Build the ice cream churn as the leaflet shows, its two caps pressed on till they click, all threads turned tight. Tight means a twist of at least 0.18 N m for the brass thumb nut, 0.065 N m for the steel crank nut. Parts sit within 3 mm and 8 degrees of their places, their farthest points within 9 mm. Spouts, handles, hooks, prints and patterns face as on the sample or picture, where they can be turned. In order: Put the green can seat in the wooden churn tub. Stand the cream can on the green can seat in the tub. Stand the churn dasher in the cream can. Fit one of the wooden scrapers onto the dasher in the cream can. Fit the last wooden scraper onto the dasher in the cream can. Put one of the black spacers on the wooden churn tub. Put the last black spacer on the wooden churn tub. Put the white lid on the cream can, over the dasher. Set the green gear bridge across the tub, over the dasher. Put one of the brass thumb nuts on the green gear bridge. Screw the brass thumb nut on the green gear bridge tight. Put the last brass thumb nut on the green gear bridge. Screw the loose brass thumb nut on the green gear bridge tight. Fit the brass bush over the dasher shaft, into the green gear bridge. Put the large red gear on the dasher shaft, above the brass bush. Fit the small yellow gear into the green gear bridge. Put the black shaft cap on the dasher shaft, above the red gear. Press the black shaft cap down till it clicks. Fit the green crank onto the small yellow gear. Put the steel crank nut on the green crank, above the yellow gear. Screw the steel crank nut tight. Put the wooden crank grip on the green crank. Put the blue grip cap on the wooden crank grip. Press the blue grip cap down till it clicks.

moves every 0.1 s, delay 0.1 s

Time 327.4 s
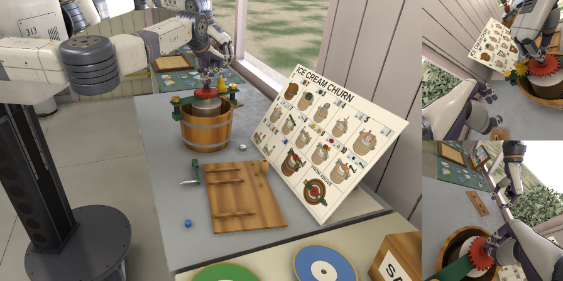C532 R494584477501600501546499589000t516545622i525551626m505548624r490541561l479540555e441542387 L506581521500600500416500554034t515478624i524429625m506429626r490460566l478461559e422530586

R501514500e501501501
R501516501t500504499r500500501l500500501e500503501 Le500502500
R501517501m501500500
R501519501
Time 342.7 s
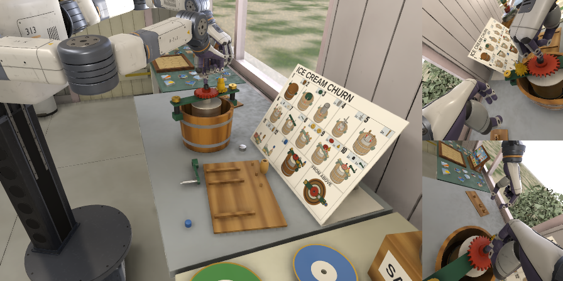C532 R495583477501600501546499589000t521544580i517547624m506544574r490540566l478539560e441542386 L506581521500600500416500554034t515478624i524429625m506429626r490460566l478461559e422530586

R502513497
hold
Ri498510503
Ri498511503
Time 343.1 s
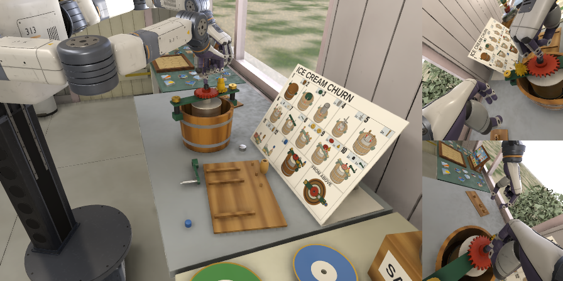C532 R495583477501600501546499589000t521544580i517548624m506544574r490540566l478539560e441542386 L506581521500600500416500554034t515478624i524429625m506429626r490460566l478461559e422530586

R502511498i498510502
R502510499i498509502
R501508499
R501505500
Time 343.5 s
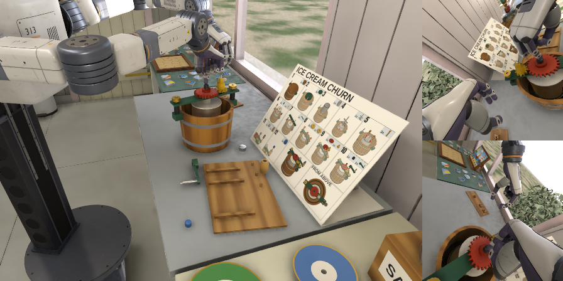C532 R495583477501600501546499589000t521544580i517549624m506544574r490540566l478539560e441542386 L506581521500600500416500554034t515478624i524429625m506429626r490460566l478461559e422530586

R501503500i498507502
R501501501
R500499501
R500496501i499506502
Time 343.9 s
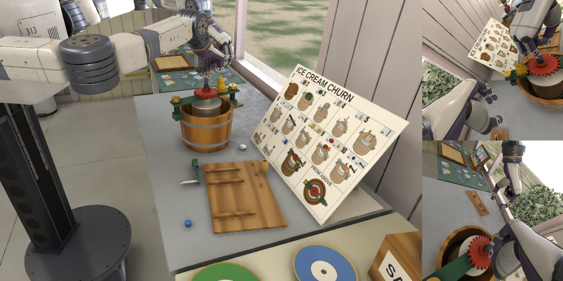C532 R495583477500600500546500589000t521544580i517551625m506544574r490540566l478539560e441541387 L506581521500600500416500554034t515478624i524429625m506429626r490460566l478461559e422530586

R500495501i500500501
R500495500i501496499
Ri501494499
Ri501495499
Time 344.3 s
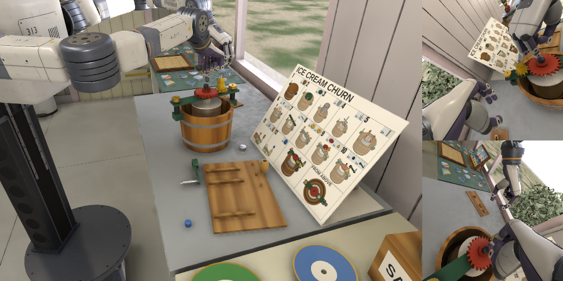C532 R495581477500600500546500589000t521544580i517551625m506544574r490540566l478539560e441540387 L507581521500600500416500554034t515478624i524429625m506429626r490460566l478461559e422530586

hold
R500501500
R500503500e499498499
R500505499
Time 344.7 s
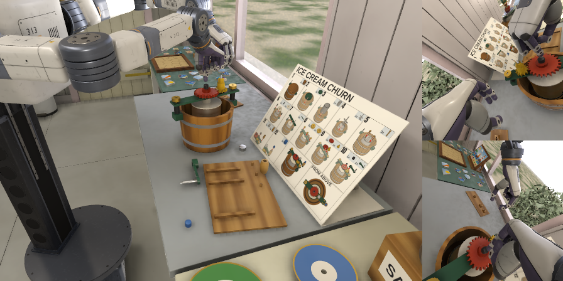C532 R495581477500600500546500589000t521544580i518547624m506544574r490540566l478539560e441540387 L507581521500600500416500554034t515478624i524429625m506429626r490460566l478461559e422530586

R501505500
R501505501
R501505501
R501505501
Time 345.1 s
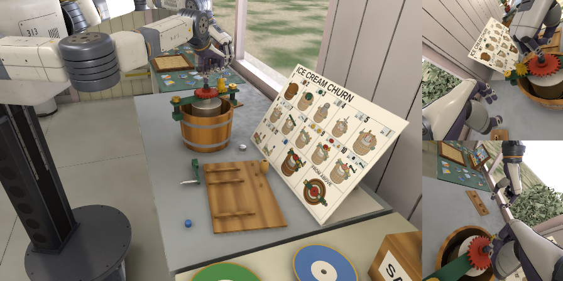C532 R495583477500600500546500589000t521544580i518547624m506544574r490540566l478539560e441540387 L507581521500600500416500554034t515478624i524429625m506429626r490460566l478461559e422531586

R500506500
R500508499i499502501
R500510498
R500512498i499504501
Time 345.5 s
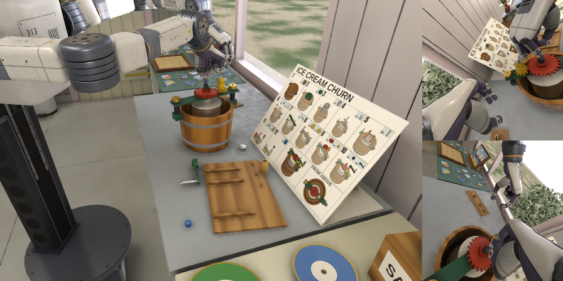C532 R495583478501600500546499589000t521544580i518545624m506544574r490540566l478539560e441541387 L506581521500600500416500554034t515478624i524429625m506429626r490460566l478461559e422531586

R500513498
Ri499503501
hold
hold
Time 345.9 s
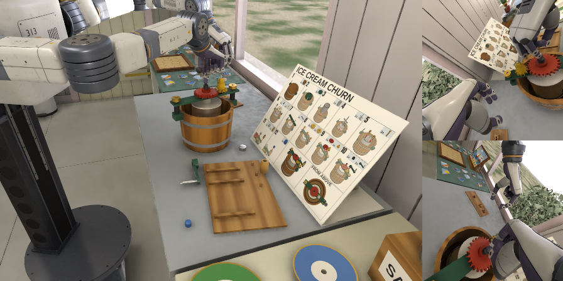C532 R495584478501600501546499589000t521544580i518545623m506544574r490540566l478539560e441541387 L506581521500600500416500554034t515478624i524429625m506429626r490460566l478461559e422531586

R501514497
R501516496i499504502
R501517496i499505502
R501518495i499507502
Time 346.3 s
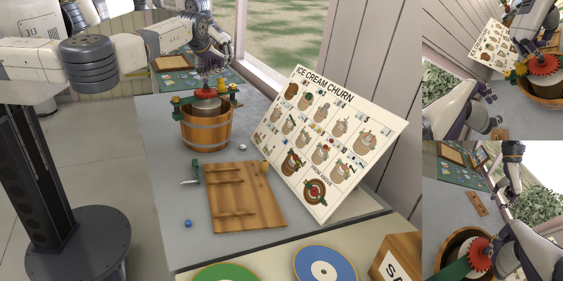C532 R495584478501600501546499589000t521544580i518544623m506544574r490540566l478539560e441542387 L506581521500600500416500554034t515478624i524429625m506429626r490460566l478461559e422531586

Ri498508502
hold
Ri498511503
Ri498510503
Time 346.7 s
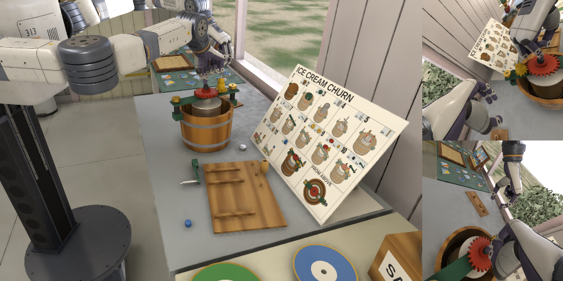C532 R495584478501600501546498589000t521543580i518544623m506544574r490540566l478539560e441542387 L506581521501600500416500554034t515478624i524429625m506429626r490460566l478461559e422531586

hold
R502516497i498512503
R502514497i498509503
R502512498i498510503
R502509498i498510503
